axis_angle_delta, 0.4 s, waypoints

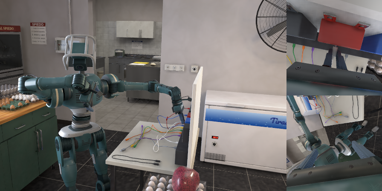R 416 -115 412, -48 61 -62, 35 -52 -78, 110. L 546 468 204, 26 20 -94, 58 -81 -1, 14. Base. Camera 1606 -738 771, -75 61 -24, 63 78 2

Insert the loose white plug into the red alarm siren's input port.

right position: 0.2 0.1 -0.1; rotation: -0.45 0.89 0.01 0.1
left position: 1.6 1.1 0.0; rotation: 0.60 -0.80 0.00 2.7; gripper: 0.0
base: 0.0 0.0 0.0
